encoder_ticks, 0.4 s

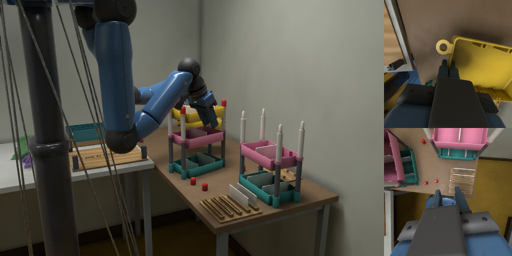R joints -15 -7 139 0 -106 0, 421 -124 323, 42 12 -90, 26 -97 0, 34. L joints 22 20 81 -7 -96 53, 534 425 181, 4 14 -99, 97 -24 1, 7. Torso joints 820. Base. Camera -144 -1189 636, 40 88 -27, 91 -42 -1
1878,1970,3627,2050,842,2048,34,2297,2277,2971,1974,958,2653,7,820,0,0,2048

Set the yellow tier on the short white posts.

1878,1970,3627,2050,842,2048,34,2286,2381,2982,1968,873,2558,0,820,0,0,2048
